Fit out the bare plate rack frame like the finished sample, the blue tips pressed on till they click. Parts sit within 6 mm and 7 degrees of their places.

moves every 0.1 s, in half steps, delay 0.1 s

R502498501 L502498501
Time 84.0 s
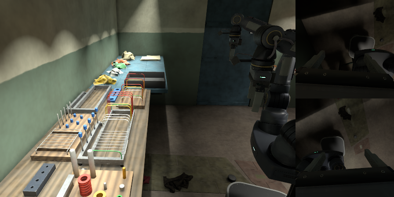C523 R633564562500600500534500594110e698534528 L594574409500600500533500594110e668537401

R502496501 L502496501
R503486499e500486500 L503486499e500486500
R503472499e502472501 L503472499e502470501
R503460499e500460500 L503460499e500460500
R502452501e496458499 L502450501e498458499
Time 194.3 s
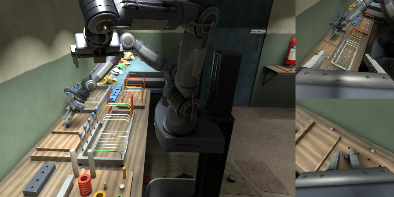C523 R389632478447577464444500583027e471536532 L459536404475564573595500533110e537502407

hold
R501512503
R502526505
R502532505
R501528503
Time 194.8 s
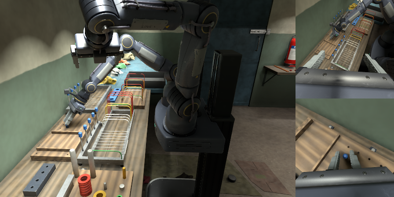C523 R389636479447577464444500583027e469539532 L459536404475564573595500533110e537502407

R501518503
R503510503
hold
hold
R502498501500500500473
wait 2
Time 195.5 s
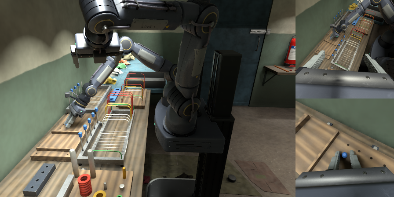C523 R389639479447577464444500583027e468540531 L459536404475564573595500533110e537502407

hold
hold
hold
R501494503
R502474505500502500500
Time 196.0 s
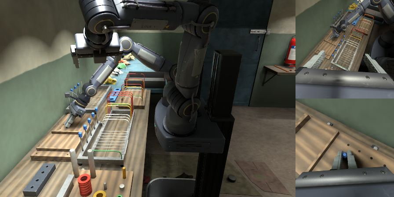C523 R389639479447577464444500583014e468540531 L459536404475564573595500533110e537502407

R501452513
R497438537500508500500
R493436566500514500500
R489444588499516502500
R490460596500518500500
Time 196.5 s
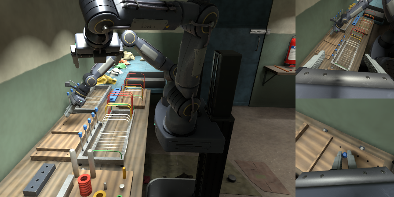C523 R387624492443577469452500588014e474530539 L459536404475564573595500532110e537502407

R488468600500520500500
R489470605500522500500
R488470607500522500500
R488468607500520500500
R488470607500520500500
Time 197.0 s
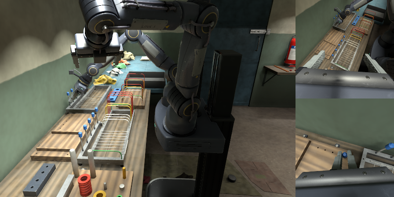C523 R383616519439577481470500595014e480525550 L459536404475564573595500532110e537502407

R489470605502522501500
R488470602502522501500
R489470605500520500500e513498539
R488470607500520500500e513502541
R490472603500520500500
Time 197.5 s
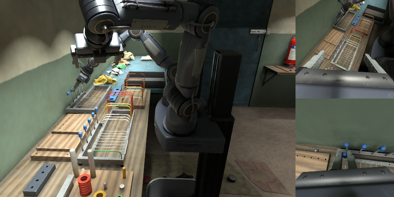C523 R380609545436577492487500599014e484523557 L459536405475564573595500532110e537502407

R490472603500522500500
R489474605499522502500
R489478605501522503500
R490484607502522501500
R491488605500520500500
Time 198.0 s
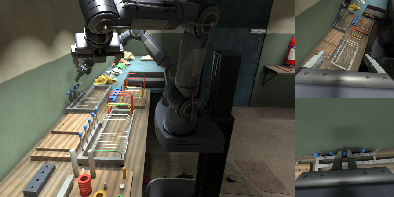C523 R376603576436577506510500600014e485526566 L459536405475564573595500533110e537502407

R491494605500520500500
R490506603500520500500
R491518593500520500500
R494528568500514500500
R499530538502508501500
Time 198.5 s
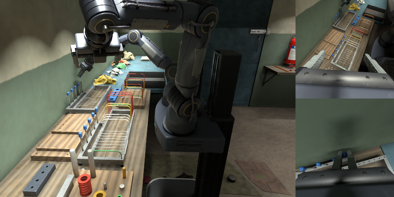C523 R373606601438577516526500597014e481535572 L459536405475564573595500533110e537502407

R501520515
hold
hold
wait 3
R503498497
hold
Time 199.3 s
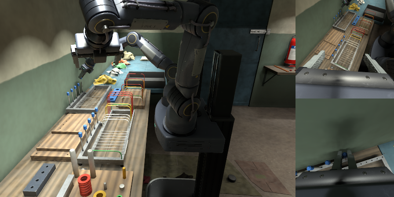C523 R373609603438577518528499596014e480536572 L459536405475564573595500533110e537502407

hold
hold
R500510500
R498524499
R500524500
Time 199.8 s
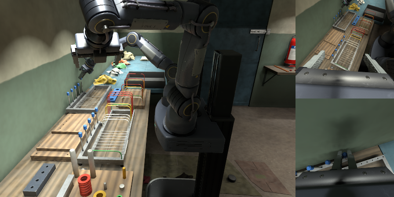C523 R373611603438577518527499596014e479537572 L459536405475564573595500533110e537502407

R502516501
R503514499
R503514499
hold
R502504501498500499500
